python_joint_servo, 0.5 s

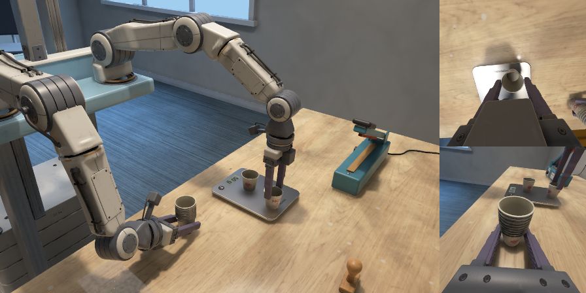R joints 0 81 78 76 68 22, 724 35 26, -8 90 -42, 100 9 0, 46. L joints 5 70 55 0 55 -5, 856 238 76, 0 0 -100, 0 -100 0, 51. Torso joints 857. Camera 1216 -461 632, -54 69 -48, 78 63 2
right.servo_j([-0.002, 1.422, 1.368, 1.332, 1.192, 0.380])
right.gripper.move(0.046)
left.servo_j([0.092, 1.216, 0.965, -0.001, 0.964, -0.091])
left.gripper.move(0.051)
torso.move(0.857)

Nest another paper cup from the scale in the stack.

right.gripper.move(0.045)
left.servo_j([0.020, 0.965, 1.208, -0.001, 0.971, -0.019])
left.gripper.move(0.050)
